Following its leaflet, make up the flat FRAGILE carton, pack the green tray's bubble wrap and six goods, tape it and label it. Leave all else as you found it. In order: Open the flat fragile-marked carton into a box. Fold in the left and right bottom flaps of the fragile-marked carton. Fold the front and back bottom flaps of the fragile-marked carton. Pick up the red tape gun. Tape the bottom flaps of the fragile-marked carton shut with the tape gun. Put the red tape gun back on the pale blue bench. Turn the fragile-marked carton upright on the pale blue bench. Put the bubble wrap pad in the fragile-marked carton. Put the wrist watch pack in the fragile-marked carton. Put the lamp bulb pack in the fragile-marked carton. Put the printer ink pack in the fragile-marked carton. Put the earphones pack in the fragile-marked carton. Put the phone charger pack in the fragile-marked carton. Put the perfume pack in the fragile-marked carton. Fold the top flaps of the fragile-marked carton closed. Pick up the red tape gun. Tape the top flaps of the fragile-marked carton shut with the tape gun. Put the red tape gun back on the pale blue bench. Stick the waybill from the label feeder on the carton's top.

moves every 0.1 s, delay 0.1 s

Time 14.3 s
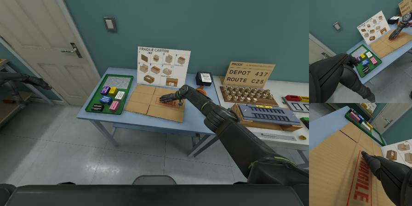C552 R526667372503600498413504549024t547587562i522619584m503628586r485621582l467601574e559592297 L390576316520597486478490403081t513510603i518411604m503411605r489410602l476412586e368544227 E500552

L540531545500511489500t500489501i500512501m500512500r500512500l500508504
Ri500501498 L549536530504506493500t500488500i500512500m500512500r500512500
Rm500498503r501500501 L556540517508502496500t500489500i500511500m500512500r500512500l501506503
Rm501497504r501499501 L563543503512498500500t500488500i500511500m500512500r500512500l501510502
Ri500497503m501496505r501499501 L568545493514496502500t500497500i500503500m500505500r500506500l500509501
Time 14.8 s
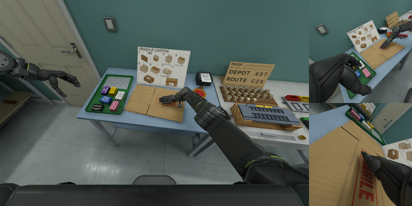C552 R526671373501600499413501550027t547587562i522621581m503632581r484623581l467601574e550591299 L406589335532593481463494407057t513496604i518427605m503426605r490426602l477421590e369556249 E500552

Ri501500499r501498501 L572546486516494503500t501486499i500505500m500502500r500505500l500508500
Ri501500498m500495506r501499502 L575546482517494503500t500499500i500502500m500502500r500502500l500499499
Ri501500498m501494507r501499502 L577545481517495502500t500497500i500505500m500505500r500504500l500500499
Ri501500498l500502498 L578545480517495502500t500489498i500508499m500505499l500503500e510534520
Ri501500498m501493508r501498502 L578544480517495502500t502471492i500516497m500508498
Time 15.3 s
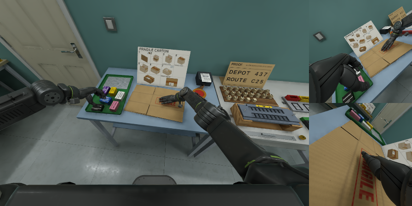C552 R526671373500600500413501550026t547587562i522621582m503632582r485622581l467602574e550591299 L432608332527596502470511405039t513486604i518435606m503434605r490435602l477430592e369560249 E500552

Ri501500497r501497503l500502498 L577544482518495502500t500497500i500502500m500501500l500503500
Ri501501496m501492509r500498502l500502498 L576543483519494501500t499511502i500494501
Rr500499501l499502498 L576543484519493502500
Ri500501499m501491510 L575543484518492502500e558586512
Ri500501500r500498501 L575544484518492503500e567582504
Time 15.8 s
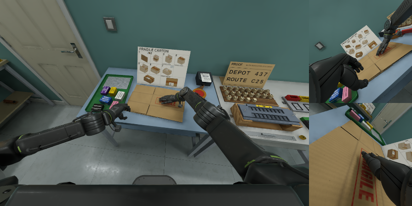C552 R526670373500600500413500550026t547587562i523621578m504631582r485622581l467604571e550590300 L462627325522594526476531408031t513481604i518438605m503437605r490437602l477435592e379585259 E500552

Rm501490511r500498502l500499501e499500500 L574546483517492503500e573575497
Ri499499502 L574547483517493504500t500501500e578567491
R501502495i499498503m501489511r500498503 L574547482517493504500e581557487
Rm500489512r500498502 L571544483516494504500e580545487
Rm500488512 L552532487512496503500
